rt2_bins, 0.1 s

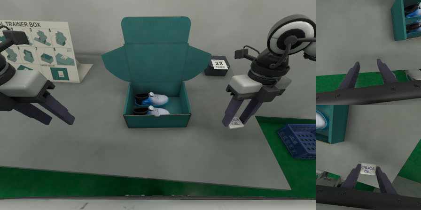R 362 -259 126, -15 -2 -99, 15 -99 0, 51. L 334 291 177, 9 0 -100, 0 -100 0, 58. Base. Head 0 52. Camera 146 0 484, 62 0 -78, 0 -100 0

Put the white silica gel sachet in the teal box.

0 138 141 129 127 128 156 156 128 128 128 128 128 128 139 128 128 128 128 128
